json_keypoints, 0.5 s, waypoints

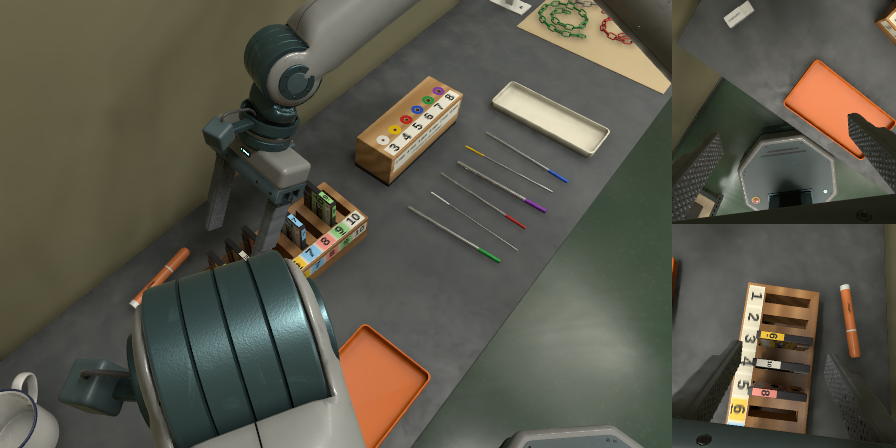R 684 -392 139, 32 27 -91, 64 -77 0, 84. L 616 -69 282, 0 0 -100, 0 -100 0, 128. Camera 585 18 754, -5 -57 -82, -100 7 1
{"right": {"points": [645.9, -424.3, 247.8, 650.7, -351.8, 139.0, 717.4, -431.9, 138.5]}, "left": {"points": [616.5, -68.9, 402.0, 616.2, -142.5, 281.8, 616.2, 5.5, 282.3]}}

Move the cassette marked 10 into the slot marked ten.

{"right": {"points": [646.0, -422.6, 226.7, 651.0, -350.1, 117.9, 717.7, -430.2, 117.5]}, "left": {"points": [616.4, -68.7, 402.0, 616.3, -142.6, 281.9, 616.2, 5.4, 282.1]}}
